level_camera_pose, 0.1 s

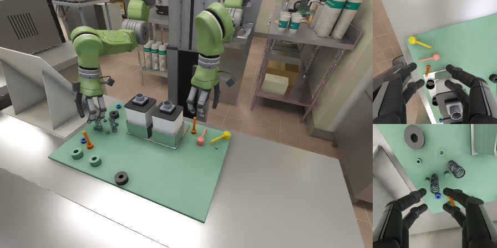R -335 436 549, -16 97 -20, 77 0 -63, 32, tips 18 -24 147, 18 24 146, -18 24 146, -18 -24 147. L 70 359 514, 0 100 0, -60 0 -80, 59, tips 18 29 147, 18 -46 152, -18 -30 147, -18 30 146. Base. Camera 1353, 3 64 77, 100 -4 0
R416609387484597480577500437032t500500500i500500500m500500500r500500500 L518590379500600500440500420059t500500500i500500500m500500500r500500500 B500500500

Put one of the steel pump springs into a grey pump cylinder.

R416611387484597480577500437033t500500499 Lt500500499
